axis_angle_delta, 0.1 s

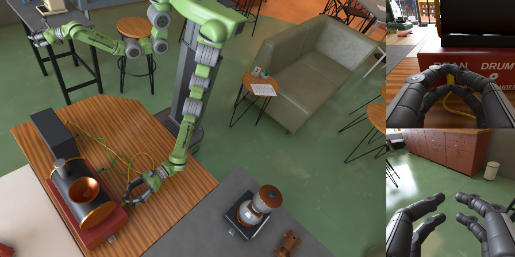R 661 -498 192, 65 -66 -38, -72 -70 0, 15, tips 18 -15 147, 18 15 146, -18 16 146, -18 -16 146. L 744 490 70, 98 -3 -20, -3 -100 0, 0, tips 18 3 146, 18 -5 148, -18 -7 145, -18 9 146. Base. Camera 891 786 942, -53 -36 -77, -72 67 19

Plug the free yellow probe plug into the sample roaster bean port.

right position: 0.1 0.0 0.0; thumb: 0.0 0.0 0.0; index: 0.0 0.1 0.0; middle: 0.0 0.1 0.0; ring: 0.0 0.0 0.0
left position: 0.2 -0.1 -0.1; rotation: -0.33 -0.86 -0.39 0.1; thumb: 0.0 -0.6 -0.6; index: 0.0 1.7 -1.2; middle: 0.0 1.5 -0.9; ring: 0.0 -1.7 -1.0
base: 0.0 0.0 0.0
